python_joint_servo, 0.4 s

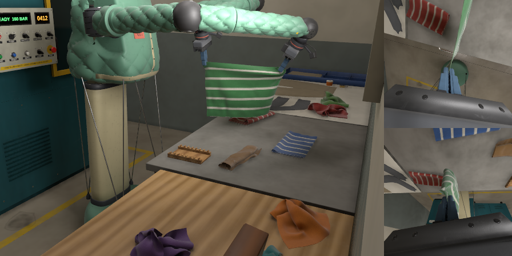R joints 96 13 -100 62 127 -96 42, 876 59 1128, -48 18 -86, 6 -97 -24, 2. L joints 104 29 -100 133 98 -93 105, 500 36 1124, 2 24 -97, 6 -97 -24, 2. Torso joints 756. Base. Camera 1350 -1549 1393, -47 82 -32, 86 51 2
right.servo_j([1.674, 0.225, -1.744, 1.084, 2.224, -1.676, 0.729])
right.gripper.move(0.002)
left.servo_j([1.818, 0.505, -1.748, 2.318, 1.714, -1.632, 1.837])
left.gripper.move(0.002)
torso.move(0.756)
base.move(0.000, 0.000, 0.000)

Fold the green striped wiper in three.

right.servo_j([1.674, 0.225, -1.744, 1.083, 2.224, -1.675, 0.730])
right.gripper.move(0.000)
left.servo_j([1.818, 0.505, -1.748, 2.318, 1.715, -1.632, 1.838])
left.gripper.move(0.000)
